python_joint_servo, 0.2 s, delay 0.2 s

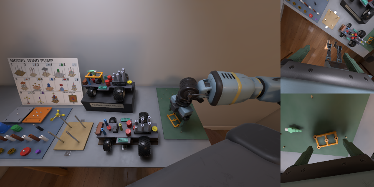R joints 110 67 -101 122 -101 77 -33, 405 -316 54, 0 0 -100, -100 2 0, 99. L joints 158 46 -84 105 -50 115 -110, 367 225 464, 0 0 -100, 0 -100 0, 110. Torso joints 407. Base. Head -20 45. Camera 189 -28 535, 67 -24 -71, -34 -94 0
right.servo_j([1.918, 1.178, -1.758, 2.132, -1.764, 1.348, -0.576])
right.gripper.move(0.099)
left.servo_j([2.751, 0.807, -1.460, 1.837, -0.874, 1.999, -1.925])
left.gripper.move(0.110)
torso.move(0.407)
base.move(0.000, 0.000, 0.000)
head.move(-0.348, 0.785)

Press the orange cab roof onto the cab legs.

right.servo_j([1.902, 1.187, -1.765, 2.129, -1.787, 1.331, -0.585])
